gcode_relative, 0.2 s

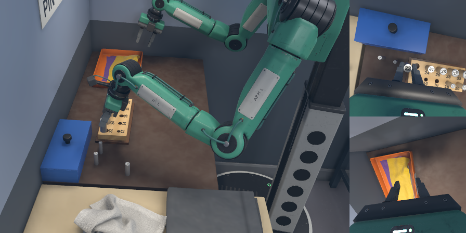R 634 -302 125, 31 6 -95, -93 -18 -31, 45. L 625 290 109, 37 7 -93, 18 -98 0, 21. Base. Camera 272 1252 899, 9 -80 -60, -98 -18 8

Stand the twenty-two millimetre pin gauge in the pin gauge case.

T2 G91 G1 X2.6 Y-18.7 Z0.3 A0.0 B0.0 C0.0 S11.0
